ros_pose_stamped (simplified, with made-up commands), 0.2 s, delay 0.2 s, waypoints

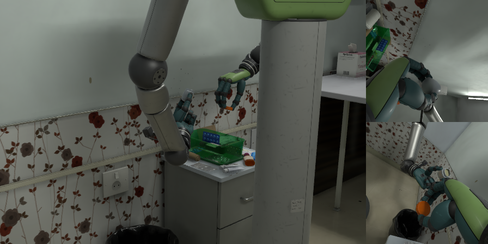R 436 -19 258, -12 28 -95, -29 91 30, 29, tips 15 24 124, 23 68 125, 6 68 125, -10 43 56, -22 42 51. L 416 127 294, 31 -48 82, -93 3 36, 26, tips 17 -23 124, 23 -66 125, 6 -63 125, -10 -43 56, -22 -42 51. Camera -1028 581 607, 93 -28 -25, -29 -96 1
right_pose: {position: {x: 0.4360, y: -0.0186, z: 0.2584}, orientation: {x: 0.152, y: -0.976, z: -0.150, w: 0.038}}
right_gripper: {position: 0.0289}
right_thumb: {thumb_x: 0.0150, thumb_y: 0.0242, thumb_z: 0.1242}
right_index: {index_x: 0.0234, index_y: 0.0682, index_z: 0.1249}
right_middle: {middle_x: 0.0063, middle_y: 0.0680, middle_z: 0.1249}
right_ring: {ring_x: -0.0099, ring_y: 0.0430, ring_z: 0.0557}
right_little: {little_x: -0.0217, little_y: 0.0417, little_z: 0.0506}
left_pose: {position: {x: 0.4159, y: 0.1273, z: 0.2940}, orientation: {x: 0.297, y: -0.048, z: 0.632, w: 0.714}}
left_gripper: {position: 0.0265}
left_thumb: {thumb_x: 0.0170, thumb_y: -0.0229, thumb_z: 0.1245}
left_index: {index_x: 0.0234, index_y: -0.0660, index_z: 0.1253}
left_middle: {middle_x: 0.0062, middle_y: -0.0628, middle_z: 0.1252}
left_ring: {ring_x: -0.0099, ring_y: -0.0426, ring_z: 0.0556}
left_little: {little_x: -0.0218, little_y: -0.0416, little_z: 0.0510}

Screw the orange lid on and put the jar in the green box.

right_pose: {position: {x: 0.4294, y: -0.0009, z: 0.3085}, orientation: {x: 0.375, y: -0.904, z: -0.205, w: 0.024}}
right_gripper: {position: 0.0148}
right_thumb: {thumb_x: 0.0159, thumb_y: 0.0380, thumb_z: 0.1214}
right_index: {index_x: 0.0227, index_y: 0.0627, index_z: 0.1243}
right_middle: {middle_x: 0.0062, middle_y: 0.0625, middle_z: 0.1232}
right_ring: {ring_x: -0.0100, ring_y: 0.0424, ring_z: 0.0559}
right_little: {little_x: -0.0209, little_y: 0.0409, little_z: 0.0512}
left_pose: {position: {x: 0.4158, y: 0.1270, z: 0.2936}, orientation: {x: 0.300, y: -0.053, z: 0.631, w: 0.713}}
left_gripper: {position: 0.0113}
left_thumb: {thumb_x: 0.0190, thumb_y: -0.0499, thumb_z: 0.1165}
left_index: {index_x: 0.0210, index_y: -0.0481, index_z: 0.1188}
left_middle: {middle_x: 0.0056, middle_y: -0.0534, middle_z: 0.1211}
left_ring: {ring_x: -0.0100, ring_y: -0.0421, ring_z: 0.0557}
left_little: {little_x: -0.0210, little_y: -0.0407, little_z: 0.0517}
